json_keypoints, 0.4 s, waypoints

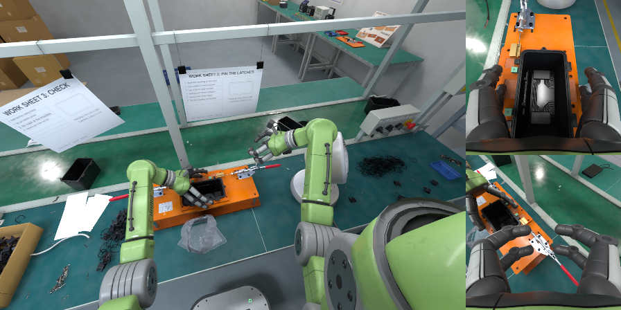R 565 -223 1016, 50 58 -64, 76 -65 0, 33, tips 18 -25 131, 18 24 131, -18 24 131, -18 -24 130. L 520 -6 883, 0 -73 -69, -100 0 0, 126, tips 18 74 146, 18 -74 146, -18 -74 147, -18 74 147. Base. Head -14 49. Camera 109 -20 1540, 64 -16 -75, -25 -97 0
{"right": {"points": [505.1, -292.9, 1092.6, 544.6, -205.7, 1015.6, 585.0, -240.0, 1015.6], "thumb": [18.4, -24.7, 130.8], "index": [18.4, 24.4, 130.9], "middle": [-18.4, 24.4, 130.9], "ring": [-18.4, -24.0, 130.3]}, "left": {"points": [520.0, 80.9, 965.4, 446.6, -6.1, 883.1, 592.7, -6.6, 882.9], "thumb": [18.4, 74.2, 146.2], "index": [18.4, -73.7, 146.5], "middle": [-18.4, -73.9, 146.5], "ring": [-18.4, 73.8, 146.8]}, "base": [0.0, 0.0, 0.000], "head": [-0.249, 0.850]}

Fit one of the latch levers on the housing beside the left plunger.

{"right": {"points": [500.5, -284.5, 1093.7, 537.2, -202.7, 1009.5, 576.8, -238.7, 1008.9], "thumb": [18.4, -24.5, 131.1], "index": [18.4, 23.9, 130.3], "middle": [-18.4, 23.9, 130.3]}, "left": {"points": [522.9, 87.9, 998.1, 458.6, 3.6, 914.2, 582.9, -0.6, 915.3], "thumb": [18.4, 59.1, 146.4], "index": [18.4, -59.6, 146.7], "middle": [-18.4, -60.3, 146.8], "ring": [-18.4, 60.7, 147.0]}, "base": [-0.1, 0.0, 0.000]}
